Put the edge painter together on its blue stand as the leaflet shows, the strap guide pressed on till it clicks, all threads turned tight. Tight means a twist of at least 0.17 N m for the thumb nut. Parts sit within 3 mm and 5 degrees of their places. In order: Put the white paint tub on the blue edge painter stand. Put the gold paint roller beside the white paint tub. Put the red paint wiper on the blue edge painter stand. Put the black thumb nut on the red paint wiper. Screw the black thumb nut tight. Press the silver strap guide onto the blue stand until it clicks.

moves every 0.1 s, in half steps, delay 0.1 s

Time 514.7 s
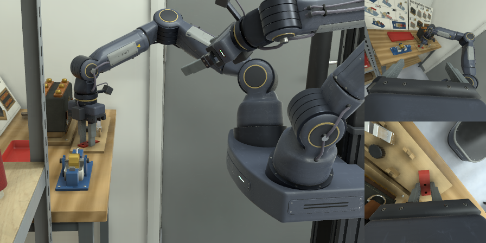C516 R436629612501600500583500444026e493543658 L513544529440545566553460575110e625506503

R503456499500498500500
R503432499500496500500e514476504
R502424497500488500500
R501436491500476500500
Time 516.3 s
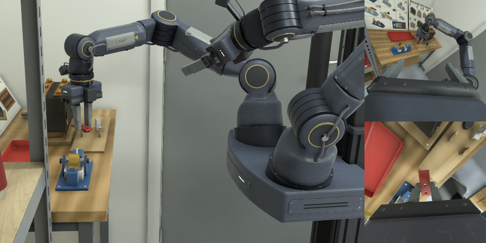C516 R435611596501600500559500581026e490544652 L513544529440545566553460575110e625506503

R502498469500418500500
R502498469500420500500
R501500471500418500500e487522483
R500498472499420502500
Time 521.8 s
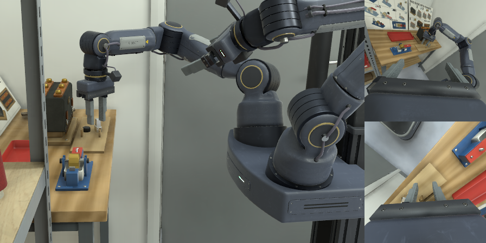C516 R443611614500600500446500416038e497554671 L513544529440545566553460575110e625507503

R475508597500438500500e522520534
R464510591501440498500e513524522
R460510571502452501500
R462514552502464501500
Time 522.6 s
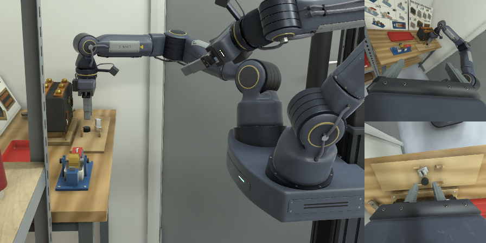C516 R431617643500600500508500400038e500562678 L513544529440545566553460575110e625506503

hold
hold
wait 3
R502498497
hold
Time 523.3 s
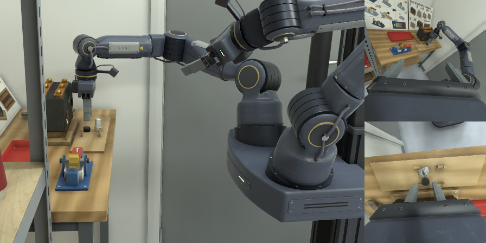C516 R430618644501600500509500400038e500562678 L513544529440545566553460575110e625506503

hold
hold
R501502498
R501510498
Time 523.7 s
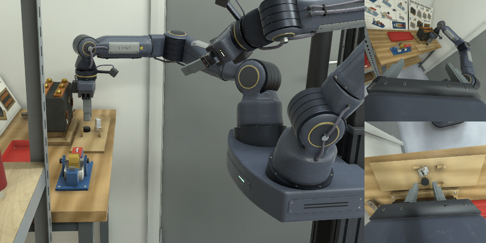C516 R431618643501600500509500400038e500562678 L513544529440545566553460575110e625506503

R500520500
R502528501
R502532501
R503532499
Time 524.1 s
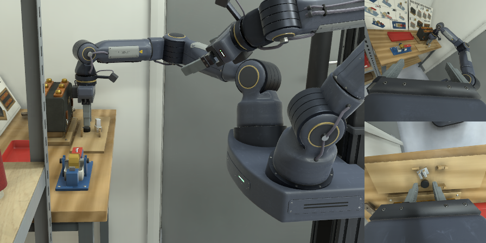C516 R430623643501600500509500400038e500564679 L513544529440545566553460575110e625506503

R503524499
R503514499
hold
R501500498
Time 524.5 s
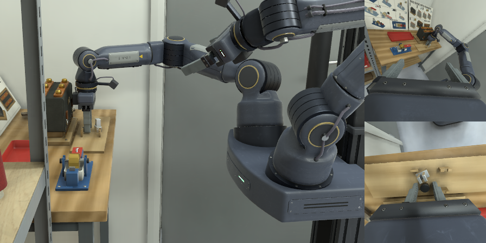C516 R430628643501600500509500400038e500567679 L513544529440545566553460575110e625506503

hold
hold
R502498501499500502463
hold
hold
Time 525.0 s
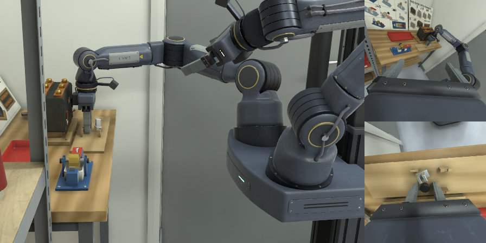C516 R430628643500600500509500400038e500567679 L513544529440545566553460575110e625506503

hold
hold
hold
R501496498
R501484498
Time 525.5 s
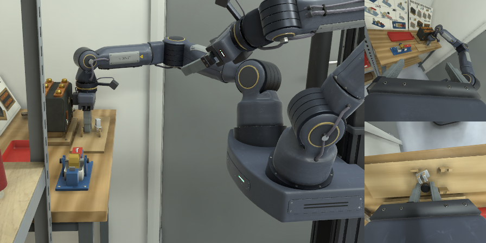C516 R430628643500600499509499400024e500567679 L513544529440545566553460575110e625506503

R503464499
R502424497
R503392490
R506400471
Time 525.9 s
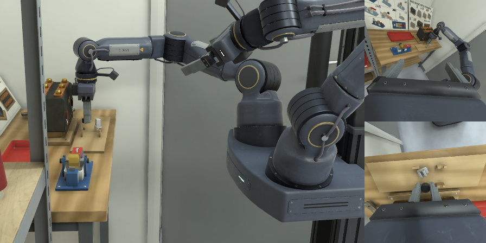C516 R430613642500600499509499400024e500559678 L513544529440545566553460575110e625506503

R507436453501500498500e486474473
R508468428e477492468
R511488408e472500462
R513498393
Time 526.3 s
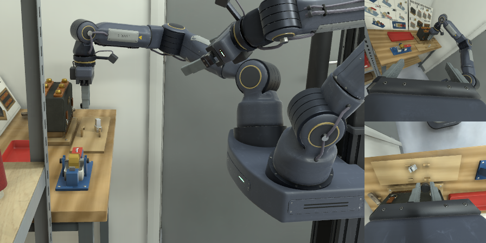C516 R431605631500600500509500400024e498556673 L513544529440545566553460575110e625506503

R513498384
R513498382
R513498382
R513498384
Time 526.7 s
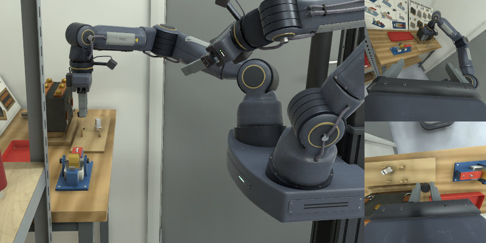C516 R434605607500600500509500400024e491555662 L513544529440545566553460575110e625506503

R512498386
R512498391e472510422
R511498397
R509504415
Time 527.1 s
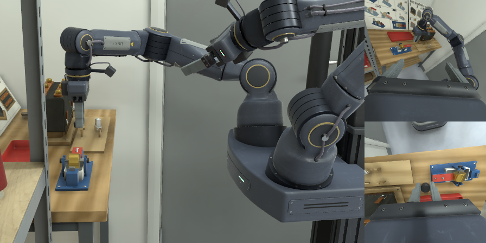C516 R436604583501600500509500400024e484556646 L513544529440545566553460575110e625506504

R509514438
R505536464
R504552481
R501540494
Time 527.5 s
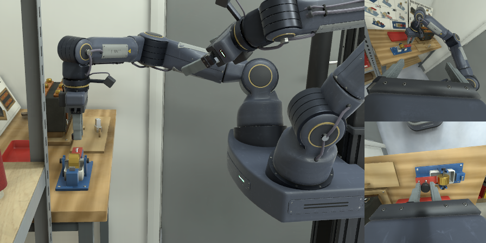C516 R437610571501600500509500400024e481558635 L514544529440545566553460575110e625506503

hold
R502500501
hold
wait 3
R502498504
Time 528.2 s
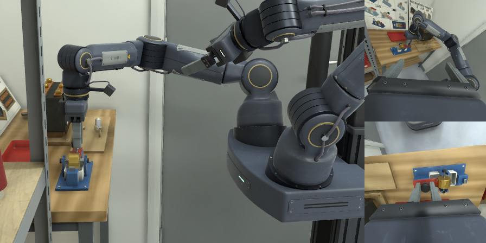C516 R437614570500600500509500400024e481561635 L513544529440545566553460575110e625506503

hold
hold
hold
R502500501
R501504503
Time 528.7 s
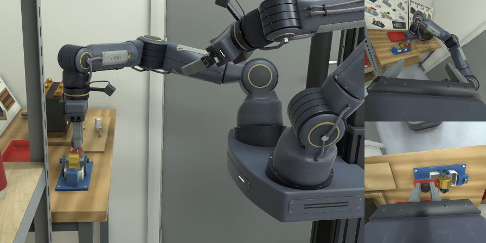C516 R437614571500600500509500400024e481561635 L513544529440545566553460575110e625506503

R502508504
R502508501
R502510501
R502510501
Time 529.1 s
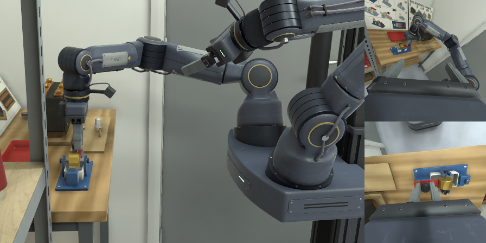C516 R437616571500600500509500400024e481562636 L513544529440545566553460575110e625506503

hold
hold
R502500501500524500500
R502500501500550500500
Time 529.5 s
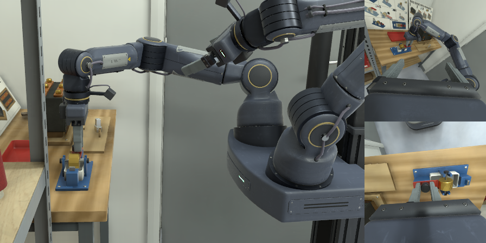C516 R437616571500600500508500400024e481562636 L513544529440545566553460575110e625506503

R500500500500578500500
R500502500500596500500e499500495
R498502499500608500500
R498502499500608500500
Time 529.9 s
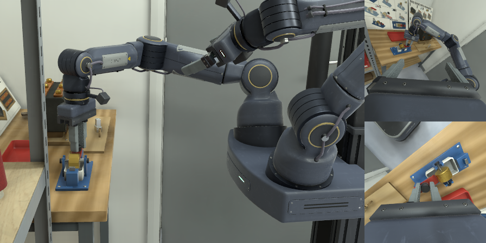C516 R437616570500600500442500418024e481561635 L514544529440545566553460575110e625507503

R497502501500608500500
R497502501500608500500e499498495
R496502502500608500500
R496502502500610500500
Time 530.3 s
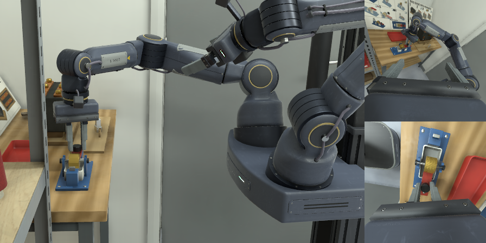C516 R436616569500600499404500473024e481560634 L513544529440545566553460575110e625507503

R498502503500610500500
R497502505500606500500
R497502505501608498500e500496496
R499502506501608498500
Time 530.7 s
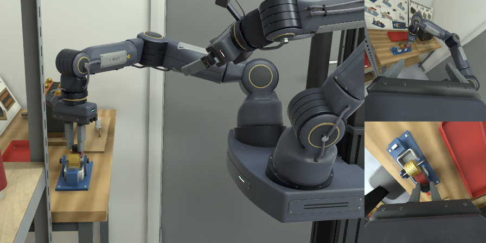C516 R435616570500600499413500549024e481558634 L513544529440545566553460575110e625506503

R499502506500610500500
R500502507500608500500e500494500
R500502507500610500500
R500502507500608500500
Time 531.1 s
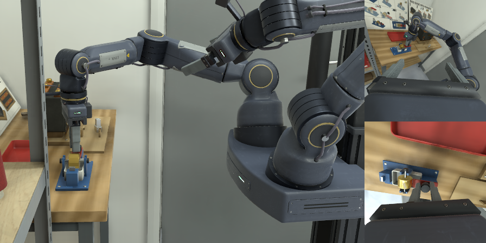C516 R435616570500600500473500596024e481556634 L513544529440545566553460575110e625506503

R503502507500608500500
R503502507500608500500e502492501
R503502507500608500500
R504502505500606500500
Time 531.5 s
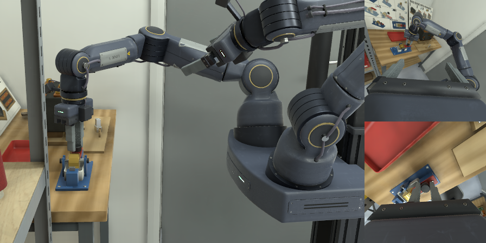C516 R435616571500600500549500587024e482554634 L513544529440545566553460575110e625506503

R504502505500608500500
R504502505500608500500e502494501
R505502503500610500500
R505502503500606500510
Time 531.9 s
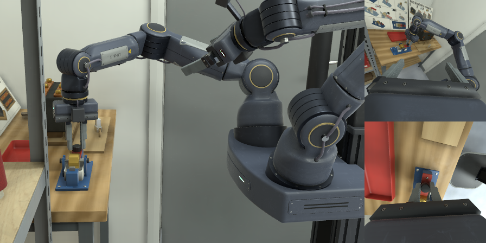C516 R436617572500600500596500526024e483552634 L514544529440545566553460575110e625506503

R505502503500594500508
R503502502500574500500
R502502501500522500500
R501500503500466500500
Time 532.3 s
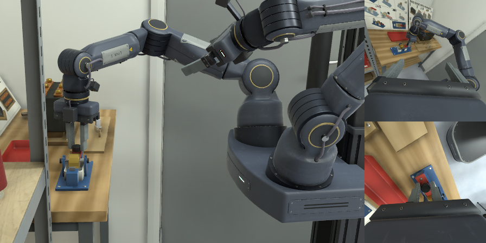C516 R436617572500600500595500468033e484549634 L513544529440545566553460575110e625506503

R499498502500424500500
R497498501500400500500
R498498499500390500500e495520501
R498498499500386500500
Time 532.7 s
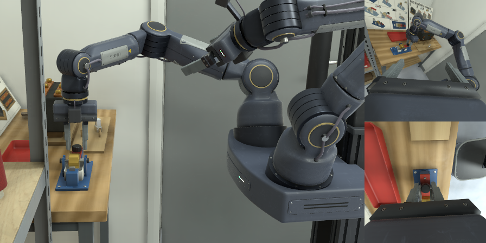C516 R436617572500600500597500524032e483550634 L513544529440545566553460575110e625507504

R499498497500388500500
R499498497499390502500
R499500497499388502500
R499498497500388500500
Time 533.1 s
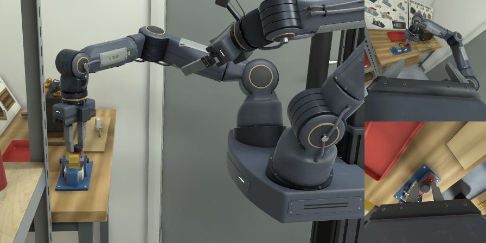C516 R435617571500600500540500592032e482554634 L513544529440545566553460575110e625507504

R502498497500388500500e495516497
R505498496500386500500
R504500498499388502500
R503498499499390502500
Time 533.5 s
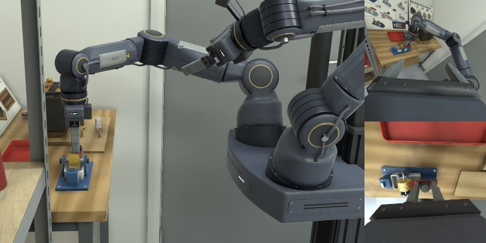C516 R435617570500600500469500595032e481556634 L513544529440545566553460575110e625507504

R504498500500390500500
R504498500500390500500
R504498500500388500500e497512501
R503500502500390500500
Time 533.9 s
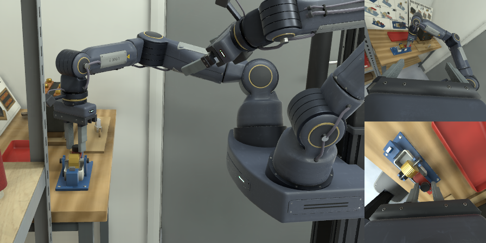C516 R436617570500600500410500543032e481558634 L513544529440545566553460575110e625507504

R503500502500388500500
R503498502500390500500
R503498502500388500500
R502498504500388500500e497514501
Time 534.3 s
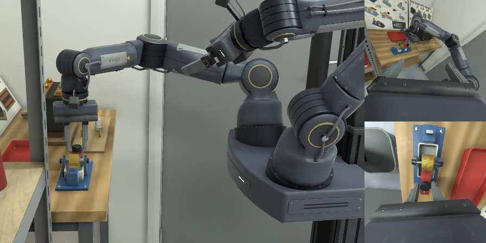C516 R436617571500600500407500464032e481560635 L513544529440545566553460575110e625506503

R501498503500388500500
R502498501500390500500
R502500501500390500500
R502500501500388500500
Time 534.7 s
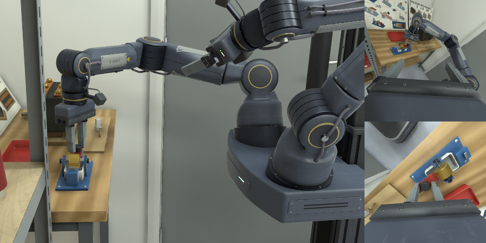C516 R436617571500600500462500408032e481561635 L513544529440545566553460575110e625507504

R502498501500388500500
R502498501500390500485
R502498501500400500500e499512502
R502498501500420500500
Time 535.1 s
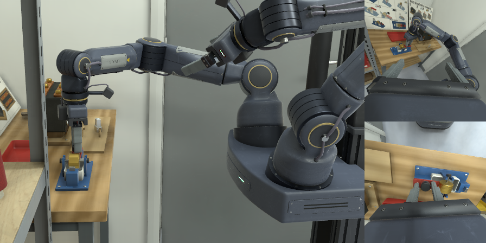C516 R436617571500600500539500408032e481562635 L513544529440545566553460575110e625507504

R502498501500452500500
R501500503500482500500
hold
hold
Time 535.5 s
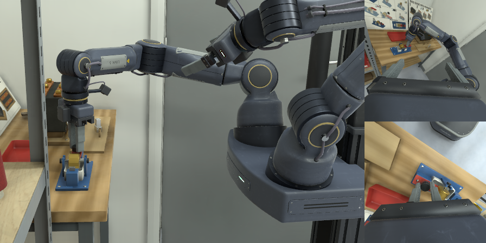C516 R436617571500600500565500424024e480563635 L514544529440545566553460575110e625506503

R501500503500502500490
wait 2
R501500503500526500500
R501500503500554500500
R501500503500580500500
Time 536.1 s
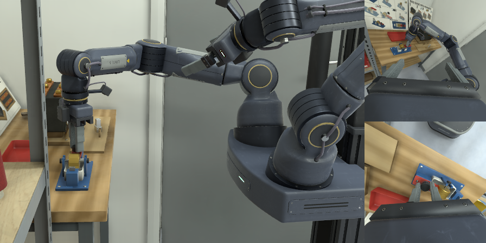C516 R436617571500600500555500417024e480563635 L513544529440545566553460575110e625506503

R501500503500602500500
R501500503500610500500
R501500503500616500500e500498500
R501500503500614500500
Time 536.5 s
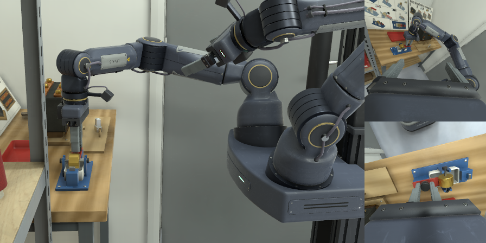C516 R436617571500600500487500401024e481562635 L513544529440545566553460575110e625506503

R501500503500614500500
R501500503502612501500
R501500503502614501500e501496498
R501500503500610500500
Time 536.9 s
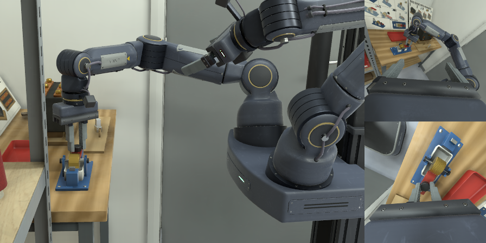C516 R436617571500600500418500442024e481560635 L513544529440545566553460575110e625506503

R501500503500612500500
R501500503500612500500
R501500503500614500500
R501500503500610500500e499496497
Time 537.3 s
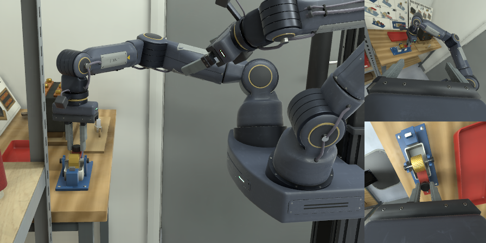C516 R436617570500600500402500520024e481559635 L513544529440545566553460575110e625507503

R501500503500612500500
R502500504500612500500
R502500504500610500500
R502500504500610500500
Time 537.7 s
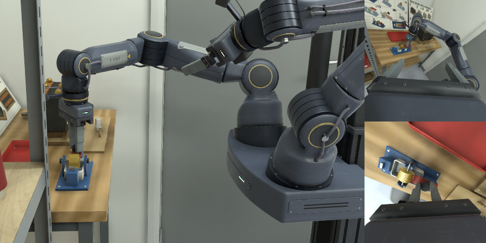C516 R436617571500600500456500590024e482557635 L513544529440545566553460575110e625506503

R502500504500612500500e501494498
R501500503500612500500
R501500503500612500500
R501500503500614500500
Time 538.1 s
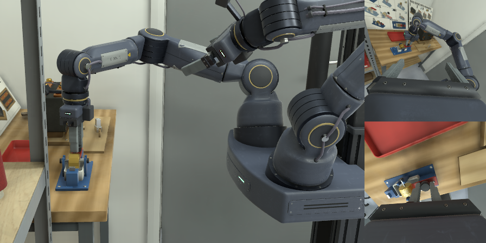C516 R436617571500600500536500593024e482555634 L514544529440545566553460575110e625507504

R502500504500610500500
R502500504500612500500
R501500503500610500500e500494496
R501500503500612500500
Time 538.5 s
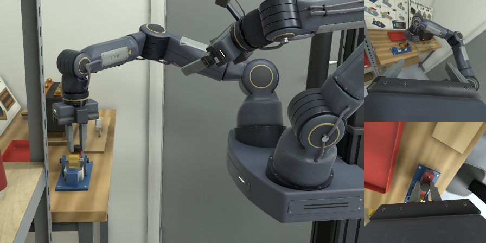C516 R436617571500600500592500539024e483552633 L513544529440545566553460575110e625507503

R501500503500610500510
R501500503500598500508
R501500503500576500500
R501500503500522500500
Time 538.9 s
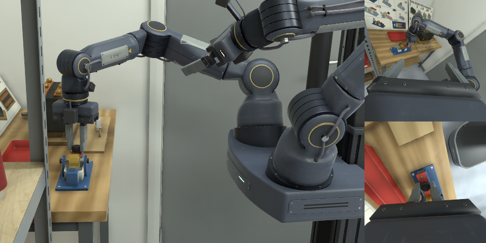C516 R436617571500600500597500475032e483550633 L513544529440545566553460575110e625506503

R503498499500466500500
R503498499500424500500
R503498499500402500500e495518504
R502498501500392500500
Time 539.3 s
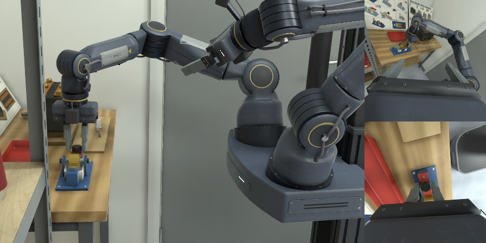C516 R436617571500600500600500505032e483550633 L513544529440545566553460575110e625506503

R502498501500390500500
R502498501500390500500
R503498499500388500500
R502498501499388502500
